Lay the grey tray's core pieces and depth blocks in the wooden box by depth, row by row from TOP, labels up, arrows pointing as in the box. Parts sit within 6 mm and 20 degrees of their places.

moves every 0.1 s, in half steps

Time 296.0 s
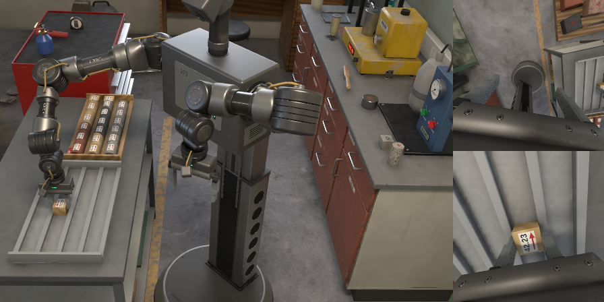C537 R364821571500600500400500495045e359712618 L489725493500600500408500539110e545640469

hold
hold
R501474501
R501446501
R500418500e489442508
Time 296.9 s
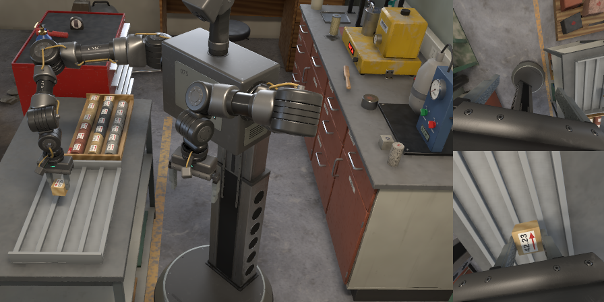C537 R365800578500600500400500509045e356698630 L489725493500600500408500539110e544640469

R515488617500556500500
R515496623500560500500
R516498622500560500500
R518500617501558499500
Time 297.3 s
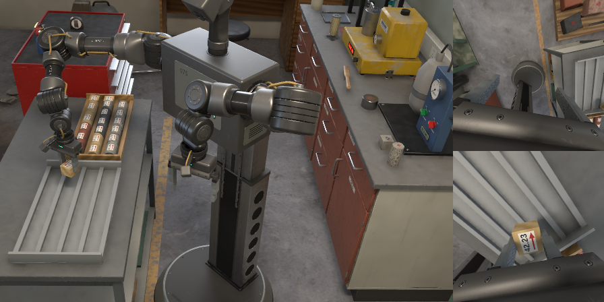C537 R368799603500600499412500548045e357698654 L489725494500600500408500539110e544640469

R519500619501558499500
R517500619501558499500
R516500622500558500500
R516500619500558500500
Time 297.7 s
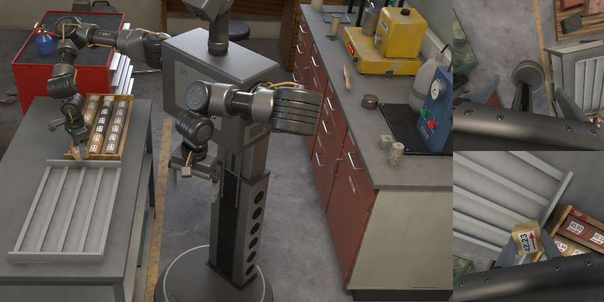C537 R371799624500600500435500576045e365698679 L489725493500600500408500539110e545640469

R518500617500558500500
R517500616500558500500
R518500620501558499500e593490611
R517500619500558500500
